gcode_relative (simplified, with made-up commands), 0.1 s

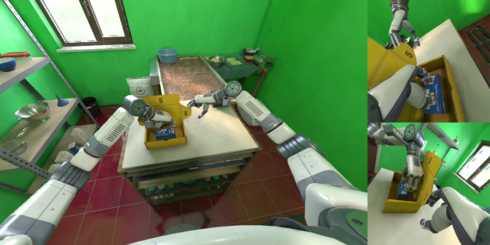R 605 -143 133, 1 34 -94, 45 84 31, 42, tips 15 18 124, 23 75 125, 6 75 125, -10 40 66, -21 39 59. L 556 19 81, 1 0 -100, -36 93 0, 36, tips 15 -22 124, 24 -73 125, 6 -72 125, -10 -40 66, -21 -39 60. Base. Head -9 46. Camera 128 -12 572, 69 -10 -72, -15 -99 0

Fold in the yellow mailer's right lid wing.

T1 G91 G1 X-10.4 Y9.4 Z0.2 A0.0 B-1.0 C2.1 S42.1
T2 G91 G1 X0.0 Y0.0 Z0.0 A0.0 B0.0 C0.0 S39.2
